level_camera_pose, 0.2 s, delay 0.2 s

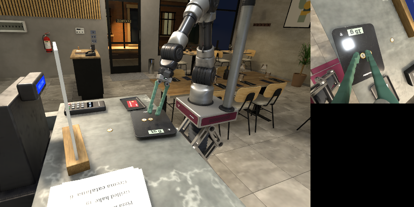R 5 339 674, -26 90 -34, -93 -33 -14, 18. Camera 400, 1 41 91, 100 -3 0
R501585418474590466407467486018

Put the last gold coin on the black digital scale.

R490581414477591465403479510018
